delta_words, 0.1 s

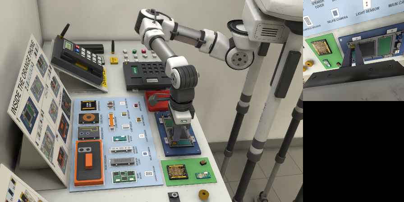R 130 724 819, 0 100 0, -16 0 99, 11. Base. Camera 777, 4 58 81, 100 -7 0

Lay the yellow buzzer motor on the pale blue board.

R left 18 up 2 away 22 close 3 B500500500
